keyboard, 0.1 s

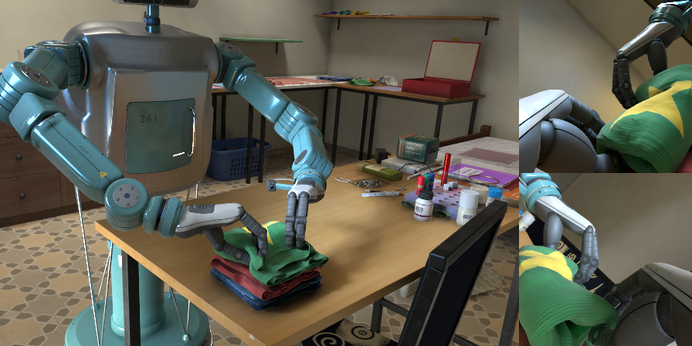R 4 364 750, 61 79 2, 79 -61 2, 3, tips 16 41 122, 23 58 125, 4 59 125. L 81 365 817, -10 79 -61, 12 62 78, 3, tips 17 -42 122, 23 -60 125, 5 -60 125. Base. Camera 440, 1 28 96, 100 -4 0

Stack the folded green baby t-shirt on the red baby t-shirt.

R> d1 f1 w1 x3 L> x3
